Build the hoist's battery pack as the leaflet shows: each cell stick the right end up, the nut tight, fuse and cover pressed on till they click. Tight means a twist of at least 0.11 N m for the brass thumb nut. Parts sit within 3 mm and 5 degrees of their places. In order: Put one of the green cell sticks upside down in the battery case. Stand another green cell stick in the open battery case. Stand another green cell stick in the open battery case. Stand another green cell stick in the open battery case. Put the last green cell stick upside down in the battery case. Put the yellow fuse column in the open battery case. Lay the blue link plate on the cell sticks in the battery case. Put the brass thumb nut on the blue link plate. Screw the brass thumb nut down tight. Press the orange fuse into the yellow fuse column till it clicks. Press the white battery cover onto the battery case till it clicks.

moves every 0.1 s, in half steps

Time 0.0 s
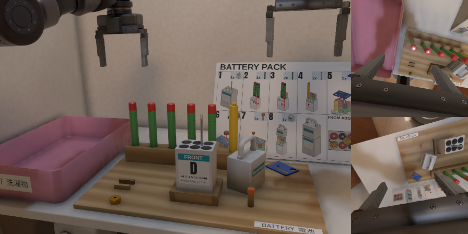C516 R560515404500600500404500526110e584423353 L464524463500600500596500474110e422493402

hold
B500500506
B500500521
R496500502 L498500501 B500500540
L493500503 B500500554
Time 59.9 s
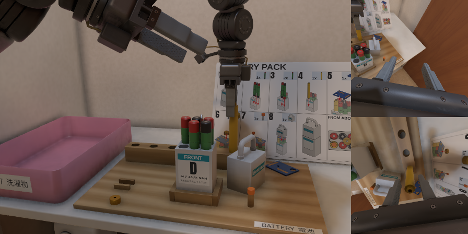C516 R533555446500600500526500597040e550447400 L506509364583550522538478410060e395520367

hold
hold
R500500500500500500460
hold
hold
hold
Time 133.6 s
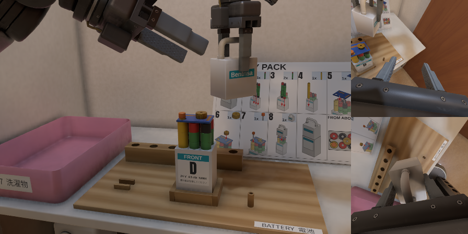C516 R527522418500600500538500407060e572431382 L506509364583550522538478410060e395520367

R416498482500570500500e455484541
R416500480500570500500e455496541 Le502506495
R422500479500566500500e454506539
R430500482501560502500e459506535 Le497496504
R447510485501548502500
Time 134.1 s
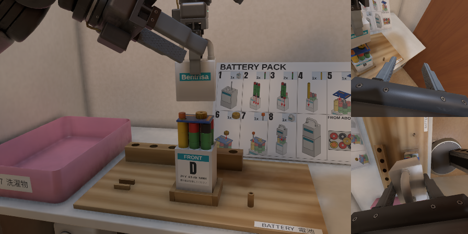C516 R508522413500600500482501402060e561429392 L506509364583550522538478410060e396521366

R465522492501530502500
R485526496498514501500
R496514500
R500502500500502500500
hold
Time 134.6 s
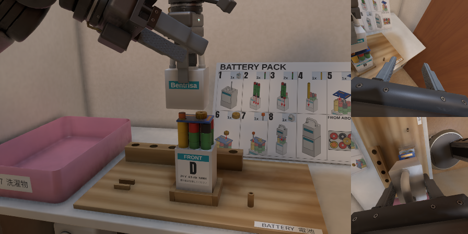C516 R505526412500600500472500404060e557433395 L506509364583550522538478410060e395520367

R499498498
R502500499
R512506497
R522512494500502500500
R521520492
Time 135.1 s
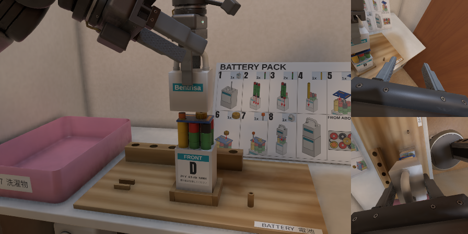C516 R507528412500600500472500404060e559434394 L506509364583550522538478410060e395520367

R513524494
R503524496
R498520501
R498516501
R500516500
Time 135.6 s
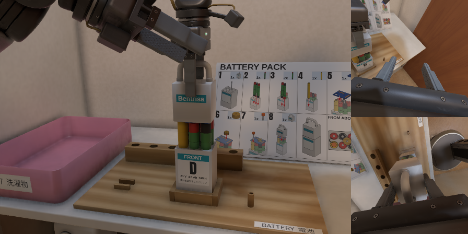C516 R508533411500600500472500404060e560438393 L505509364583550522538478410060e395520367

hold
hold
hold
hold
R497518499
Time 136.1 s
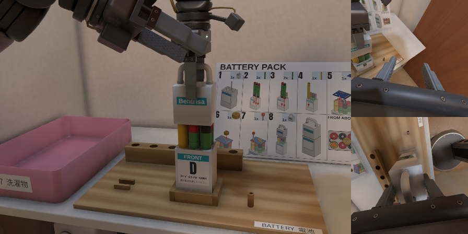C516 R509534411500600500471500404060e560439393 L506509364583550522538478410060e395520367

R500538500
R500552500
R501550502e491528504
R499540498
R499528498
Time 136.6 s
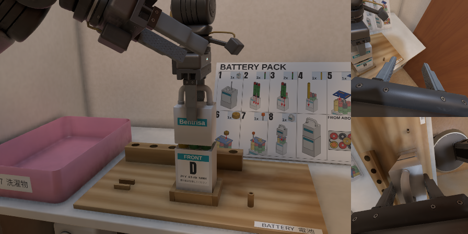C516 R509546411500600500471500404060e558445394 L506509364583550522538478410060e395521367

R499520498
R500518500
R500518500
R500522500
R500524500
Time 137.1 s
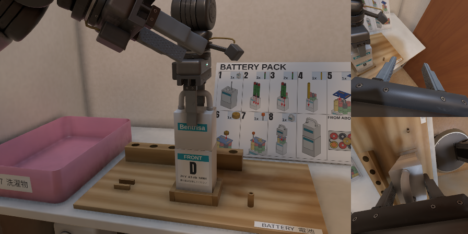C516 R509548411500600500471500404060e558448394 L505509363583550523538478410060e395520367

hold
hold
R499510498
R499498498
R500496500
hold
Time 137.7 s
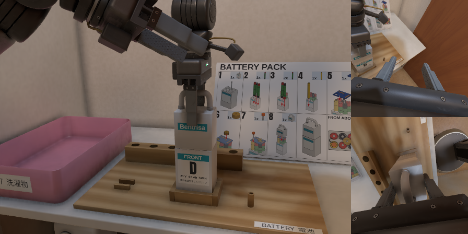C516 R509548411500600500471500404060e558448394 L506509364583550522538478410060e395521367

hold
hold
hold
R497496499500500500540
R497496499500500500540
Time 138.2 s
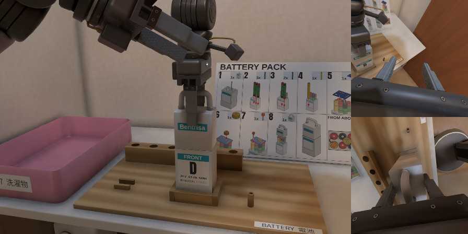C516 R509548411500600500471500404060e558448394 L506509364583550522538478410060e395521367

R497496499500500500540
R500496500500500500540
R500500500500500500532
hold
hold
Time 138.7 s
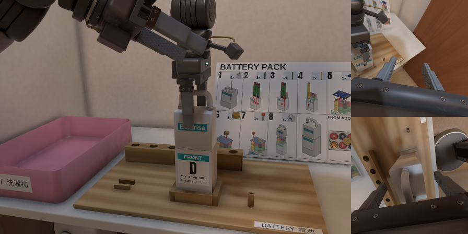C516 R509547411500600500471500404110e558447394 L506509364583550522538478410060e395520367

hold
R499486498
R499464498
R500436500
R500416500
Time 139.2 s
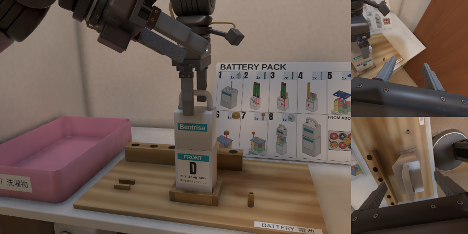C516 R509538411500600501471501404110e559443394 L506509364583550522538478410060e395521367

R498402496e506430495
R493400490e501420497
R487402482e494410496
R482410475e491416495
R483428473e489436494
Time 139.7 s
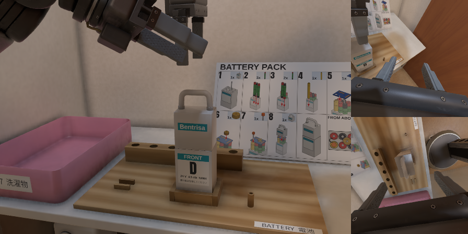C516 R506514407500600501471501404110e560423392 L506509364583550522538478410060e395520367

R485446478e493452494
R493468486e491464495
hold
R500498500
hold
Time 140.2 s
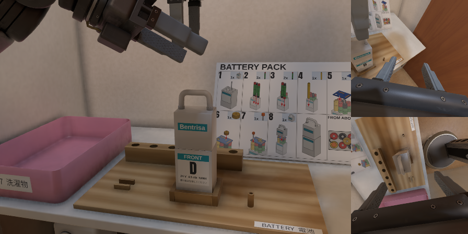C516 R505509405500600500471500404110e558415391 L506509364583550522538478410060e395520367

hold
hold
hold
hold
hold
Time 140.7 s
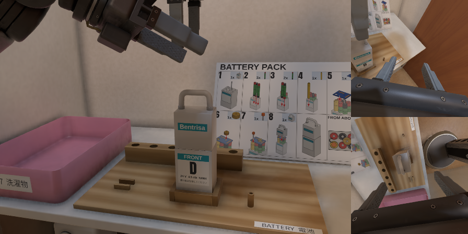C516 R505509405500600500471500404110e559415391 L506509364583550522538478410060e395520367

hold
hold
hold
hold
hold
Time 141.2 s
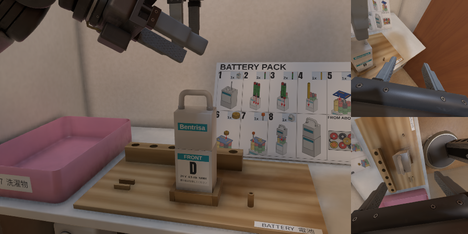C516 R505509405500600500471500404110e559415391 L506509364583550522538478410060e395520367

done
